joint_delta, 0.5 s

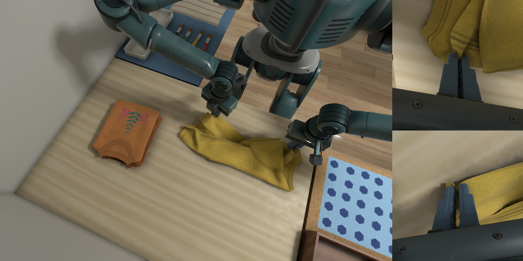R joints 90 42 -117 132 -109 70 -67, 293 -143 50, 0 0 -100, 33 94 0, 6. L joints 92 41 -119 129 -106 68 -91, 307 142 49, 0 1 -100, -4 -100 -1, 3. Torso joints 399. Base. Camera 628 -90 684, -35 -13 -93, -39 92 1

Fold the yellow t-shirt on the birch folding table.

R512526490511503498435501 L503501502509499508517497 B500500500
